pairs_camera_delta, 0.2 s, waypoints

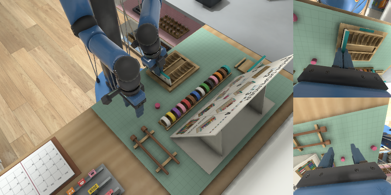R -47 40 848, 5 55 83, -67 -60 43, 54. L 52 -111 976, 22 47 85, 71 -68 19, 7. Base. Camera 832, -5 -55 -83

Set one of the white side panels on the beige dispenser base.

R: position x=+0 y=+0 z=+0 | L: position x=+0 y=+4 z=+6 rotation rx=-1.5 ry=-1.8 rz=+0.7 grip=-6 | base forward=+1 left=+0 turn_left=+0.0
